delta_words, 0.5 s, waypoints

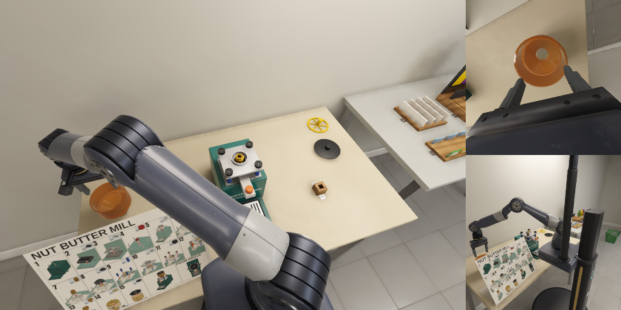R -441 679 379, 1 100 1, -96 1 -29, 79. Base. Head -17 53. Camera 850, 0 80 61, 100 0 0

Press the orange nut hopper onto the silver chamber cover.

R left 4 down 14 ccw 1
